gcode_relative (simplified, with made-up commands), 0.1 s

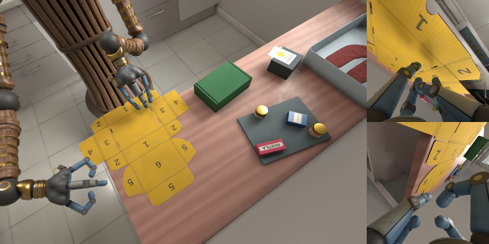R 909 -233 842, 32 81 -49, 36 38 85, 15, tips 0 0 178, 34 0 132, 0 34 132, -35 0 132. L 657 71 835, 61 0 -79, -79 -1 -61, 0, tips 0 -27 161, 32 -5 189, -1 -36 190, -32 -3 190. Base. Camera 1217 6 1575, -42 19 -89, 54 84 -8

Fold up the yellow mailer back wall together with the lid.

T1 G91 G1 X8.5 Y2.6 Z-2.8 A2.7 B-0.1 C-0.1 S14.7
T2 G91 G1 X-9.3 Y-10.3 Z-0.9 A0.1 B-0.7 C0.0 S0.0
